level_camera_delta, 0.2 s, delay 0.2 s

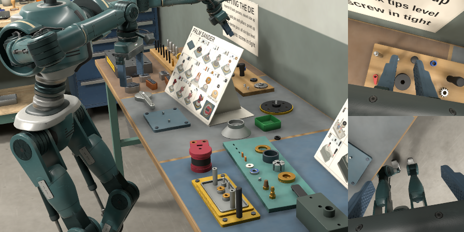R -169 568 1688, 0 100 0, -38 0 -93, 110. L 213 661 2508, 47 87 16, 30 0 -95, 27. Base. Camera 832, -2 39 92, 100 6 0

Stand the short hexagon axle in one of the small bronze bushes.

R500500499500500500500 L500500499 B486521500
